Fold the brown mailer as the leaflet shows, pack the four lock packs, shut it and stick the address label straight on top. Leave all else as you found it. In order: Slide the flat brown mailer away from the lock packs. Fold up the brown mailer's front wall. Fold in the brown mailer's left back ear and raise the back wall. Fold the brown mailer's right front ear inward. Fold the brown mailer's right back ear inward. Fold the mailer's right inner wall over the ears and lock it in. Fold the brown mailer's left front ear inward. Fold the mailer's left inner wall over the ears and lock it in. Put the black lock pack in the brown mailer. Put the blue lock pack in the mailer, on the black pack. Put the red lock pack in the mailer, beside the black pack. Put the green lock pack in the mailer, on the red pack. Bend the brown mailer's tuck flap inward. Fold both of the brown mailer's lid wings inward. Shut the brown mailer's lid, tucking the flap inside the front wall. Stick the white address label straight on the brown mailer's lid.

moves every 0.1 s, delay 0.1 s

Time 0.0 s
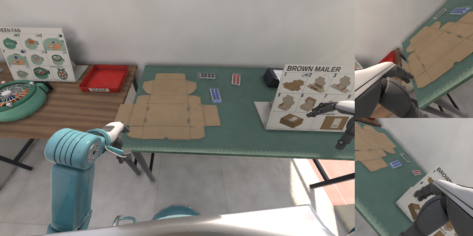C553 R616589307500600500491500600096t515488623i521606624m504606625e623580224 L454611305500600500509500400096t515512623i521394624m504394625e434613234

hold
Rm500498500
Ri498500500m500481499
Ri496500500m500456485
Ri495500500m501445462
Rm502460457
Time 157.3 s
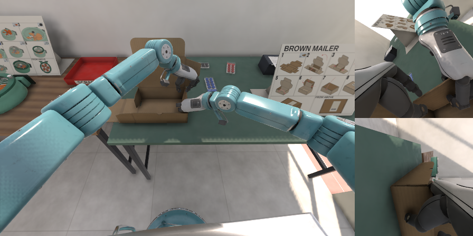C553 R513619357488576563401495487010t517539622i522566624m505563624e600574290 L511603369495598519403500474027t515479625i521449625m504424625e450557297

Lt500494500m500505500
Lt500494500m500505500
Lt500494500m500505500
Lt500494500m500505500
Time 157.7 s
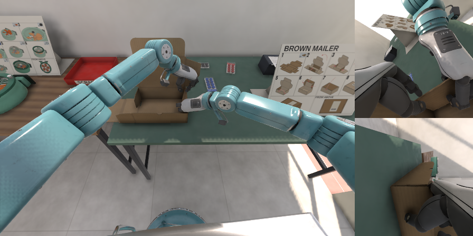C553 R513619357488576563401495487010t517539622i522566624m505563624e600574290 L511603369495598519403500474018t515473625i521449625m504429625e450557297

Lt500494500m500505500
Lt500494500m500505500
Lt500494500m500505500
Lt500494500m500505500
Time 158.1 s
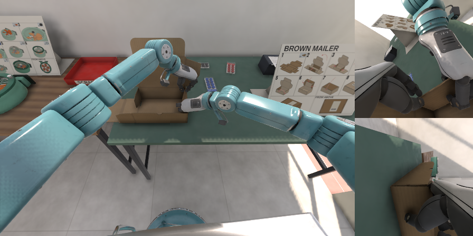C553 R513619357488576563401495487010t517539622i522566624m505563624e600574290 L511603369495598519403500474007t516465625i521449625m504436625e450557297

Lt500494500m500505500
L500501500t500494500m500505500
L501502500m500505500
L502503500m500505500
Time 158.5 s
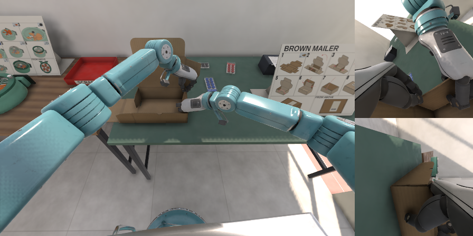C553 R513619357488576563401495487010t517539622i522566624m505563624e600574290 L511603369495598519403500474000t515460625i521448626m504442625e450557297

Lt500497499m500505500
Lm500505500
Lt500494498i500504499m500501499
hold
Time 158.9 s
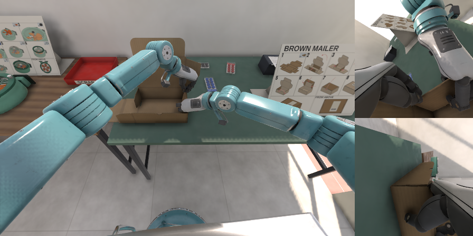C553 R513619357488576563401495487010t517539622i522566624m505563624e600574290 L512604369495598519403500474000t515458625i521448626m504448625e451557297

hold
L499501500e498497501
Rt503519492 L499502500i499504498e497496501
L499504501e497498501
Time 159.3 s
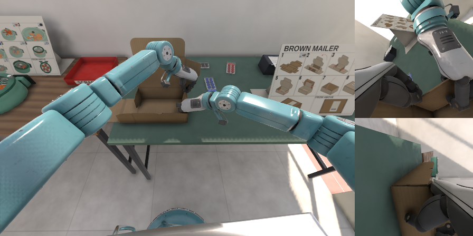C553 R513619357488576563401495487010t517539622i522566624m505563624e600574290 L512604369495598519403500475000t515458625i521448626m504447625e450556298

L499506500e498500501
L499506500e499500500
L499506500
Rt503520492i498484494m500486494 L499508500
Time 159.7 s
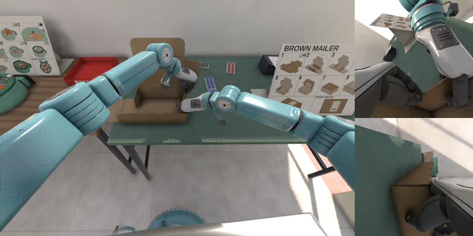C552 R513619357488576563401495487010t517539622i522565624m505563624e600574291 L512606369496598519403501474000t515457625i521448625m504447624e450556298

L499510500i500504499
L498512499t501493498i500505499m500500501e499501500
L498513499e499500500
L497514499e500502500
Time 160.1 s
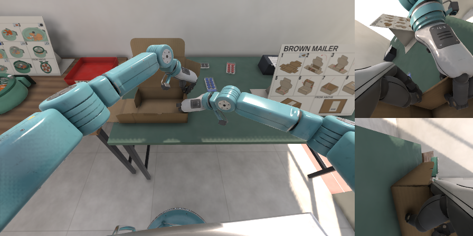C552 R513619357488576563401495487007t516540622i520562623m504560624e600574291 L512606370496598520403501474000t514457625i521450625m504449623e450555298

Lm500498501e501505499
Ri500488496
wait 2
Rt503514495i501493498m500491495
Rt502510497i501496499m500492496
Rt502507498i500497499m500493496
Rt501506498i500499499m501494497
